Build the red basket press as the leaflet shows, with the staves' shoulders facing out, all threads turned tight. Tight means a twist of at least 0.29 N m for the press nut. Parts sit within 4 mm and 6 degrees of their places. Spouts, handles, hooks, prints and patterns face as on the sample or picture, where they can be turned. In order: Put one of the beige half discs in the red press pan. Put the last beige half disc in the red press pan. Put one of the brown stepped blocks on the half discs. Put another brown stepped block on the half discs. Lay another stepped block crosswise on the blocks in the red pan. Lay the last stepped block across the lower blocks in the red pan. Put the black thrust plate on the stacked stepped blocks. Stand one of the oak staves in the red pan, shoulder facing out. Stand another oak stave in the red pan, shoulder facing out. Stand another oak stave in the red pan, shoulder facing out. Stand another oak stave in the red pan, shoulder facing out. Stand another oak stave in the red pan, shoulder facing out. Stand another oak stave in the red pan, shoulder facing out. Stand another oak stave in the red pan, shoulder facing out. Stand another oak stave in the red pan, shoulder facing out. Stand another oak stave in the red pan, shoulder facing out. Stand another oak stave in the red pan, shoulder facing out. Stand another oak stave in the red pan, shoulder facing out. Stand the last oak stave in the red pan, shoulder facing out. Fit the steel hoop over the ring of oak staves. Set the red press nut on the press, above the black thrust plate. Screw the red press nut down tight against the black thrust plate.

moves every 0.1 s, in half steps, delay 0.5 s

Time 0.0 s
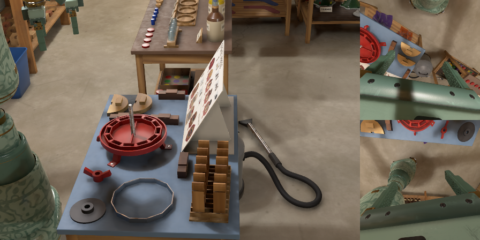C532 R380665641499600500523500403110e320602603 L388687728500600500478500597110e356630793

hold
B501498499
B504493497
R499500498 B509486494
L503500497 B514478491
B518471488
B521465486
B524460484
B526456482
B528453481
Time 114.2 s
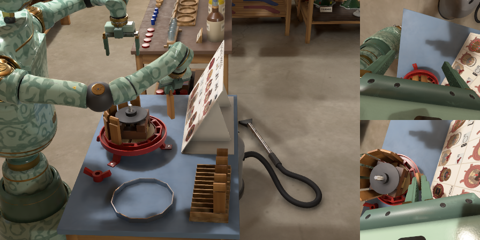C532 R478722655474585545587500550008e430688591 L433714721500600500600500493110e394673781

R463514470
R480508479
R492504489
R497500496
hold
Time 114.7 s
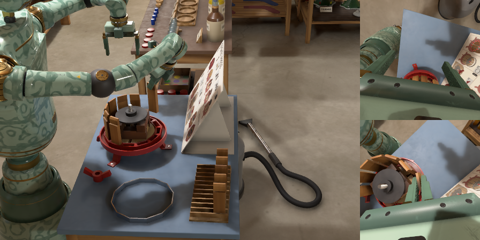C532 R461727670457586528556501583008e429687611 L433714721500600500600500493110e394673781

hold
R498504500
R496512499500500498500
R496518499
R498520498
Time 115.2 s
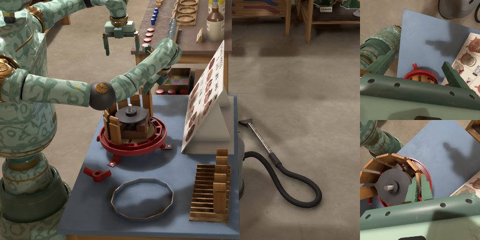C532 R457729666456585529556501583008e429693601 L433714721500600500600500493110e394673781

R498522500
R498524500
R500522500
R500516500
R500508500
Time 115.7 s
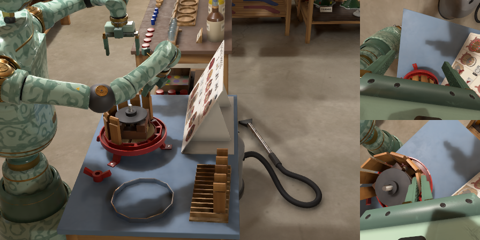C532 R457731666457586529556500583008e429695601 L433714721500600500600500493110e394673781

R498504498
hold
hold
R500502500500500500516
R500500500
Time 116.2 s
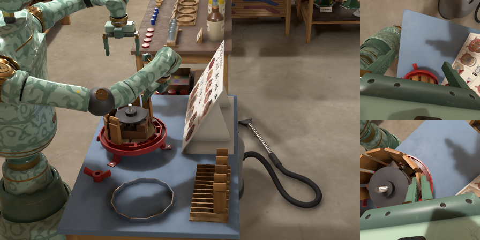C532 R457737666457585529556500583008e428698601 L433714721500600500600500493110e394673781

R498496500
R498492498
R498476498
R498460500
R500454500
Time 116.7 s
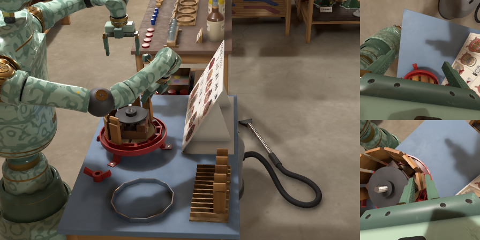C532 R457737666457585529556500583024e428699601 L433714721500600500600500493110e394673781

R503460495500502500500
R519476479500512500500
R536492460500526500500
R557500440500552500500
R572504430500578500500
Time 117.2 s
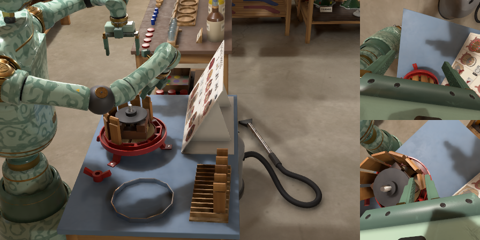C532 R457731666457585529556500583024e428696600 L433714721500600500600500493110e394673781

R577506425502594500500
R579506424502600500500
R579506424502600500500
R579506422500600500500
R580504420500600500500
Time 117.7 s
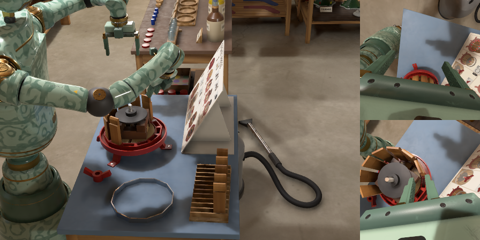C532 R466727657467586539576500565024e429694593 L433714721500600500600500493110e394673781

R578506417502600500500
R577506415502598500500
R575506413500598500500
R575506413500600500500
R573506411500600500500
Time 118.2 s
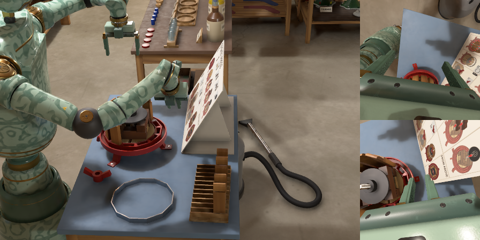C532 R486730637511586550598499481024e423699571 L433714721500600500600500493110e394673781

R571508410500598500500
R568508408500590500500
R562514419500566500500
R550518435498538498500
R530526461498516498500
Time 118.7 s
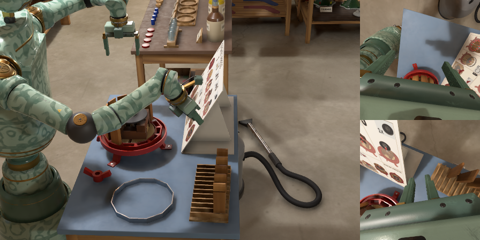C532 R505731617544585528554499416024e420697563 L433714721500600500600500493110e394673781

R513528482
hold
R500506500
hold
hold
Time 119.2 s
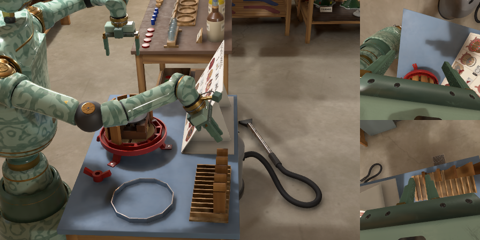C532 R522735594553585493490499401024e425694572 L433714721500600500600500493110e394673781

R500514502500500502500
R502530502
R502542502
R500542500498500500500
R498534500
R500522500500500500500
